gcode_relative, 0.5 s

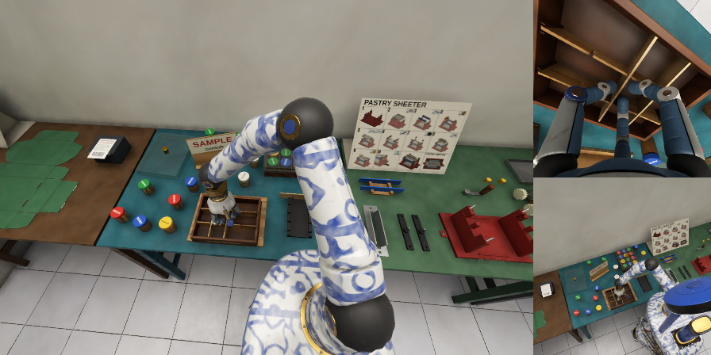R 359 333 45, -2 -1 -100, -1 100 -1, 19, tips 0 -18 147, 15 10 145, -14 10 144. Base. Camera 12 156 794, 58 5 -81, 8 -100 0

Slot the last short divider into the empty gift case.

G91 G1 X16.4 Y-40.6 Z31.1 A-0.1 B-0.3 C13.3 S23.0
M100 (index) -7.6 -3.5 -0.6
M100 (middle) 9.1 -4.4 -0.9
